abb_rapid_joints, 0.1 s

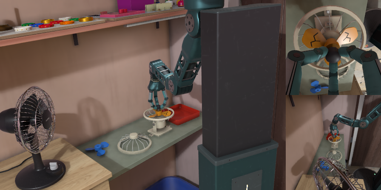R joints -1 29 74 -7 -71 -169, 579 -2 937, -12 2 -99, -98 18 12, 24, tips 0 -21 152, 17 10 151, -18 10 152. Torso joints 798. Base. Camera -799 524 1549, 89 -29 -34, -33 -94 -9
MoveAbsJ [-0.8,28.9,73.9,-6.6,-70.5,-168.6], vmax, fine, tool0;
g_MoveTo 23.7;
Set_thumb [0.0,-20.5,151.9];
Set_index [17.0,9.8,151.3];
Set_middle [-17.6,10.1,151.8];
Set_torso [798.5];
Set_base [0.0,0.0,0.0];

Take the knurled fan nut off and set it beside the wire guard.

MoveAbsJ [-2.0,28.2,77.2,-9.0,-73.2,-164.7], vmax, fine, tool0;
g_MoveTo 8.7;
Set_thumb [0.0,-3.9,144.6];
Set_index [1.1,-3.2,141.3];
Set_middle [0.7,-2.0,141.6];
